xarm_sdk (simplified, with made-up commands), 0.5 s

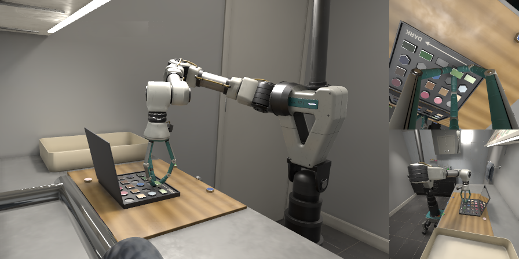R 547 -211 881, 0 0 -100, 0 100 0, 16, tips 0 -13 199, 13 8 199, -13 7 199. Base. Camera 968 600 1228, -57 -80 -18, -82 57 4
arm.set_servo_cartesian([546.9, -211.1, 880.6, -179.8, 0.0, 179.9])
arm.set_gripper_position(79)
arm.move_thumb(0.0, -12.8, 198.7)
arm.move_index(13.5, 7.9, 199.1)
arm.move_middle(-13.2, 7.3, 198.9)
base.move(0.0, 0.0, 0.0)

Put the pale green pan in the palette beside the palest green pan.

arm.set_servo_cartesian([547.8, -212.5, 870.6, -179.8, 0.0, 180.8])
arm.set_gripper_position(85)
arm.move_thumb(0.0, -13.4, 199.2)
arm.move_index(14.3, 8.3, 199.1)
arm.move_middle(-14.1, 7.5, 199.4)
base.move(0.0, -0.2, 0.0)
